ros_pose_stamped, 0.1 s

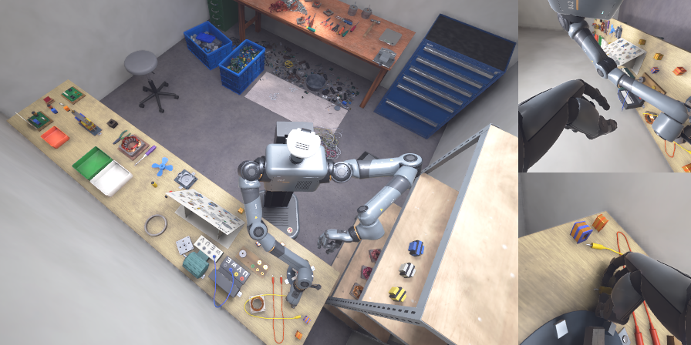R 634 39 3, -7 1 -100, 89 -45 -7, 9, tips 17 29 108, 25 64 109, 6 44 75, -13 40 66. L 440 120 436, 64 -37 -67, 48 88 -1, 8, tips 23 -32 124, 26 -72 125, 6 -40 65, -13 -37 59. Base. Camera 590 -193 1517, -43 2 -90, -1 100 2
right_pose: {position: {x: 0.6340, y: 0.0395, z: 0.0026}, orientation: {x: -0.851, y: -0.524, z: 0.026, w: 0.024}}
right_gripper: {position: 0.0086}
right_thumb: {thumb_x: 0.0173, thumb_y: 0.0287, thumb_z: 0.1077}
right_index: {index_x: 0.0255, index_y: 0.0637, index_z: 0.1086}
right_middle: {middle_x: 0.0056, middle_y: 0.0438, middle_z: 0.0746}
right_ring: {ring_x: -0.0131, ring_y: 0.0404, ring_z: 0.0664}
left_pose: {position: {x: 0.4401, y: 0.1202, z: 0.4358}, orientation: {x: 0.226, y: 0.886, z: -0.107, w: 0.391}}
left_gripper: {position: 0.0077}
left_thumb: {thumb_x: 0.0234, thumb_y: -0.0318, thumb_z: 0.1243}
left_index: {index_x: 0.0258, index_y: -0.0721, index_z: 0.1248}
left_middle: {middle_x: 0.0056, middle_y: -0.0399, middle_z: 0.0649}
left_ring: {ring_x: -0.0130, ring_y: -0.0374, ring_z: 0.0592}
base: {forward: 0.0000, left: 0.0000, turn_left: 0.000}

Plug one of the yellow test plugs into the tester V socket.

right_pose: {position: {x: 0.6341, y: 0.0396, z: 0.0005}, orientation: {x: -0.851, y: -0.523, z: 0.026, w: 0.024}}
right_thumb: {thumb_x: 0.0177, thumb_y: 0.0281, thumb_z: 0.1070}
right_index: {index_x: 0.0252, index_y: 0.0639, index_z: 0.1086}
right_middle: {middle_x: 0.0056, middle_y: 0.0438, middle_z: 0.0738}
right_ring: {ring_x: -0.0132, ring_y: 0.0405, ring_z: 0.0664}
left_thumb: {thumb_x: 0.0233, thumb_y: -0.0313, thumb_z: 0.1243}
left_index: {index_x: 0.0257, index_y: -0.0727, index_z: 0.1252}
left_middle: {middle_x: 0.0056, middle_y: -0.0394, middle_z: 0.0652}
left_ring: {ring_x: -0.0126, ring_y: -0.0369, ring_z: 0.0596}
